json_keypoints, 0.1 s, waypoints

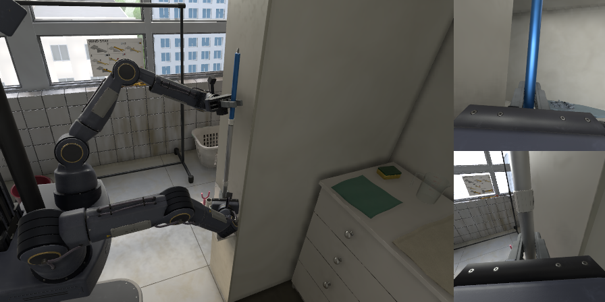R 635 162 838, 21 97 -14, 98 -21 0, 19. L 640 129 1283, 38 -86 34, -91 -41 0, 17. Base. Camera 344 -795 1715, 24 80 -55, 97 -24 7
{"right": {"points": [610.3, 45.5, 854.5, 616.0, 165.8, 837.8, 654.2, 157.6, 837.7]}, "left": {"points": [594.4, 232.3, 1242.3, 623.4, 121.8, 1283.2, 657.1, 136.7, 1283.1]}, "base": [0.0, 0.0, 0.000]}

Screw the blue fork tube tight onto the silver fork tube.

{"right": {"points": [610.8, 45.5, 855.1, 620.3, 165.0, 838.5, 650.9, 158.5, 838.4]}, "left": {"points": [595.0, 232.5, 1242.1, 627.2, 123.4, 1283.1, 654.6, 135.6, 1283.1]}, "base": [-0.1, -0.5, 0.000]}
